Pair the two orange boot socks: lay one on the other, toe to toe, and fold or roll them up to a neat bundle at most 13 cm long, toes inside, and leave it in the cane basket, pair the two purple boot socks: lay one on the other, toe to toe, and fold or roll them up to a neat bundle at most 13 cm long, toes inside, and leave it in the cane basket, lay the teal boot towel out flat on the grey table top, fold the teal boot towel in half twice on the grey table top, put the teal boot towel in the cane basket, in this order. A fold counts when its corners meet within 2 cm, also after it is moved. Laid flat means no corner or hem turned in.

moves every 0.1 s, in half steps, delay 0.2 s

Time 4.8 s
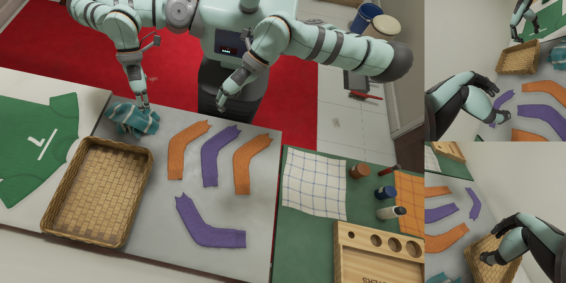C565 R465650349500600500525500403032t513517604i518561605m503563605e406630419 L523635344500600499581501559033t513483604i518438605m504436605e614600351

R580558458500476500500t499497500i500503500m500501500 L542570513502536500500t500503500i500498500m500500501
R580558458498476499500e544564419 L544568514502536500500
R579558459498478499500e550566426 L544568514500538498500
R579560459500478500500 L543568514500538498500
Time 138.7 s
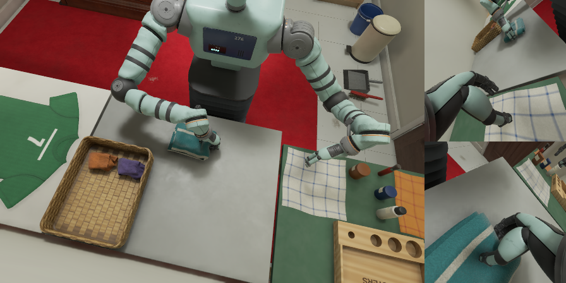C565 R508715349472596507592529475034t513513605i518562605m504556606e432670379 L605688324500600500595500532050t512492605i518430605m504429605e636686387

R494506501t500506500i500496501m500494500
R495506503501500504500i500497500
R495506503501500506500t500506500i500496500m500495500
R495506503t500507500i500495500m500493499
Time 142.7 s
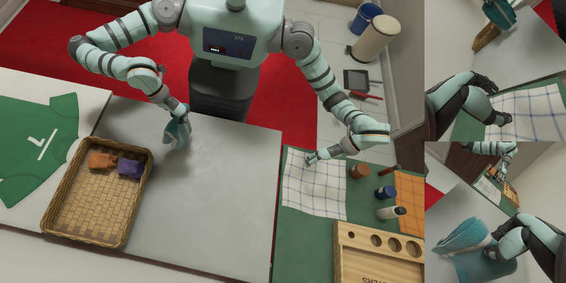C565 R483668349500600500587500450008t512523604i519542605m508544607e404646398 L605688324500600500595500532050t512492605i518430605m504429605e636686387

hold
hold
hold
hold
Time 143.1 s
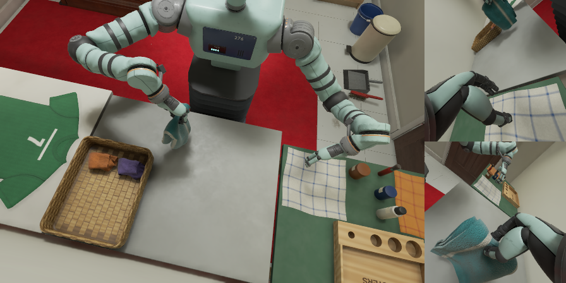C565 R483668349500600500587500450008t512523604i519542605m508544607e404646398 L605688324500600500595500532050t512492605i518430605m504429605e636686387

hold
hold
hold
hold
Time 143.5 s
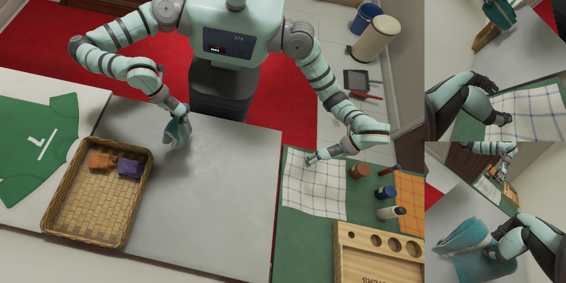C565 R483668349500600500587500450008t512523604i519542605m508544607e404646398 L605688324500600500595500532050t512492605i518430605m504429605e636686387

hold
hold
R490492494498508500500e499500502
R478482487498518500500
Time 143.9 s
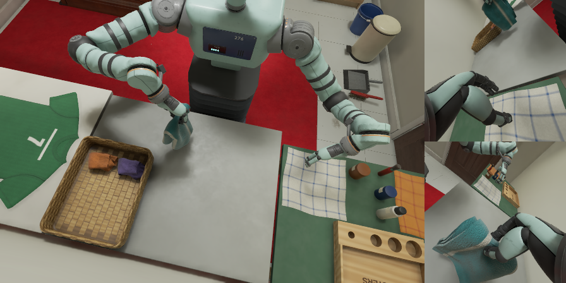C565 R483668349500600500587500450008t512523604i519542605m508544607e404646398 L605688324500600500595500532050t512492605i518430605m504429605e636686387

R468474479500526500500
R461470474500534500500
R459466473500536500500
R456466471500536500500
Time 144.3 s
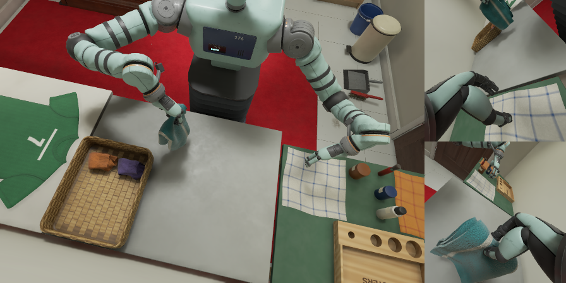C565 R476662344500600500576500434008t511523604i519542605m508544607e402641400 L605688324500600500595500532050t512492605i518430605m504429605e636686387

R453468468500536500500
R448472465498536500500
R441478461498536500500
R434486456500536500500
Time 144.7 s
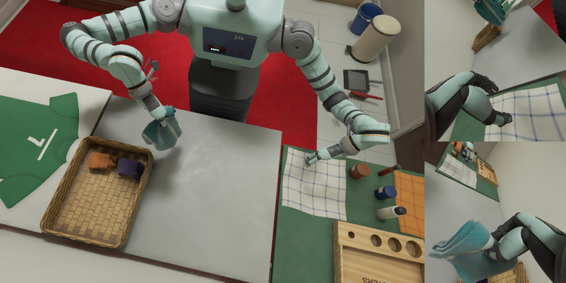C565 R466655337500600500555500416007t509523604i518541605m508544607e401635403 L605688324500600500595500532050t512492605i518430605m504429605e636686387

R427494452500536500500
R424498448498534500500
R422502449498532500500
R422502449499530502500
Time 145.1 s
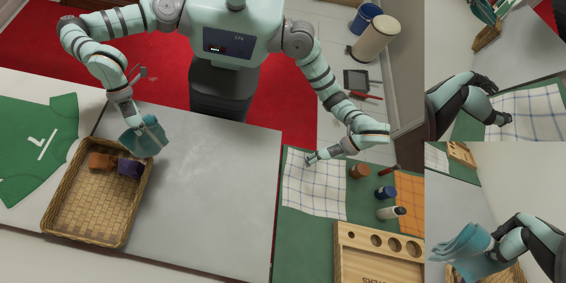C565 R450653326501600500530500405007t507523604i518540605m508544607e400633404 L605688324500600500595500532050t512492605i518430605m504429605e636686387

R423502446499532502500
R423502446498532500500t509527491
R424504448498532500500
R429510451499530502500
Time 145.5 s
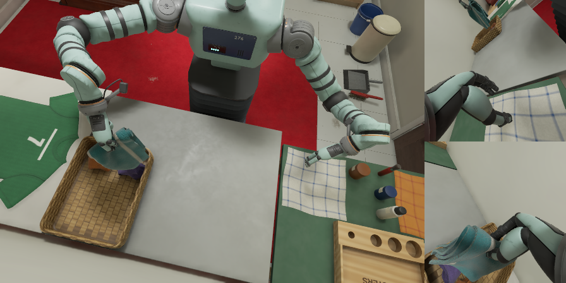C565 R432653314501600500507500400006t505523604i518540605m508544607e402633401 L605688324500600500595500532050t512492605i518430605m504429605e636686387

R446532462499522502500
R465558475499514502500
R483572488499508502500
R496576493
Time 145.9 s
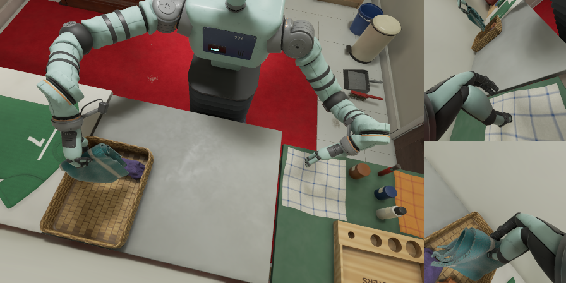C565 R421658306500600500491500400005t504524603i518539605m508544607e404636397 L605688324500600500595500532050t512492605i518430605m504429605e636686387

R500574492m496487493
R499568488
R499558478
R497548470
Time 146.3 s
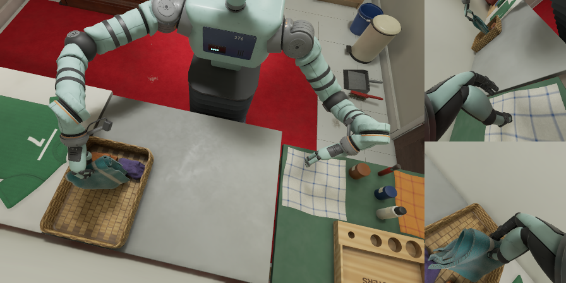C565 R419674303500600500488500401005t504524603i518539605m508544607e404644397 L605688324500600500595500532050t512492605i518430605m504429605e636686387

R496544468496500501500
R496542466494500501500
R496540466492500500500
R498540466490500500500
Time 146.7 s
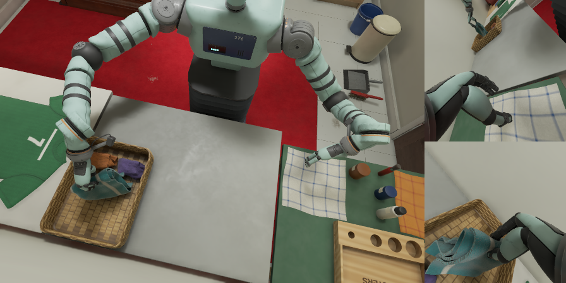C565 R418686295499600498489498401005t504524603i518539605m508544607e409649392 L605688324500600500595500532050t512492605i518430605m504429605e636686387

R496540466490500502500
R496540466490500502500
R496540466488502501500
R496540468486502501500
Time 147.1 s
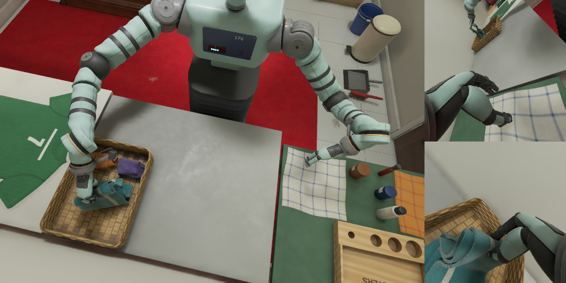C565 R418693288499600493489493401005t504524603i518539605m508544607e414654387 L605688324500600500595500532050t512492605i518430605m504429605e636686387

R497538470486500501500
R497536472488500501500
R495534472488500503500
R495534472486500503500
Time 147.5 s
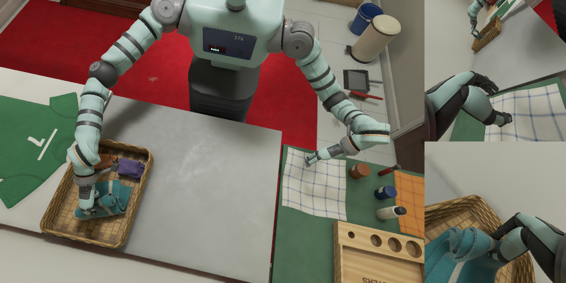C565 R417703279498599483489483402005t504524603i518540605m508545608e421659383 L605688324500600500595500532050t512492605i518430605m504429605e636686387

R496530474486500501500
R496524474488500501500
R497516478490500500500
R499510486492500502500
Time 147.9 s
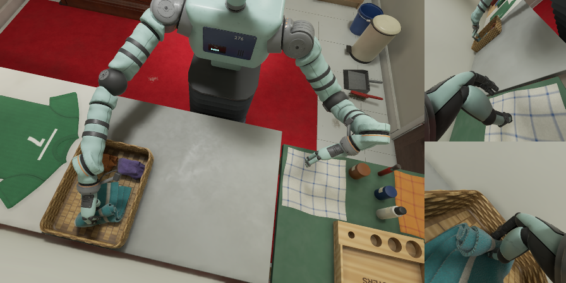C565 R416709272497597474489474404005t504525603i518540605m508545608e429662377 L605688324500600500595500532050t512492605i518430605m504429605e636686387

R501508494494502501500
hold
hold
hold
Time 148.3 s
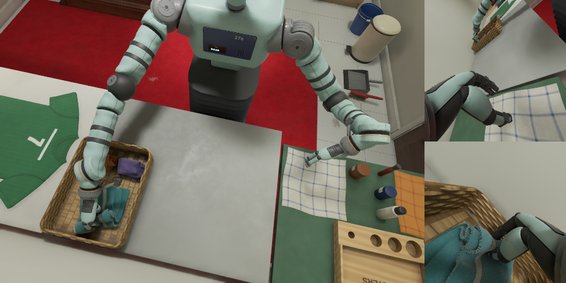C565 R416711270496596471489471405005t504525603i518540605m508545608e433661375 L605688324500600500595500532050t512492605i518430605m504429605e636686387

hold
R500492508502502500500
R502484518504508499500
R502478526508512498500
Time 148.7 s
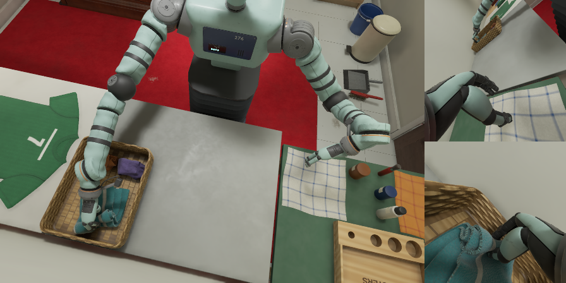C565 R416710270496596472488471405005t504525603i518540605m508545608e432661376 L605688324500600500595500532050t512492605i518430605m504429605e636686387

R502470533509516496500
R503462536509516496500
R503456538510514498500e460478522
R504452536512512497500e467472516
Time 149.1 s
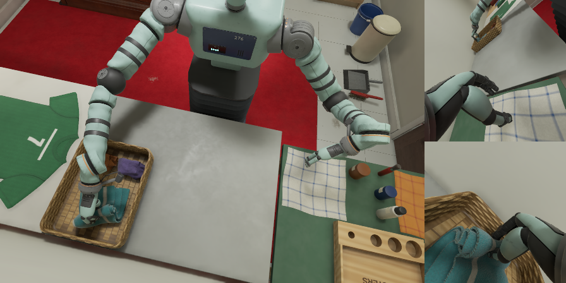C565 R416703277495597478477478405005t503525603i518539605m508545608e422660382 L605688324500600500595500532050t512492605i518430605m504429605e636686387

R504450536511512495500e473472515
R503450536511512495500
R503448536511512495500
R505450538511510495500
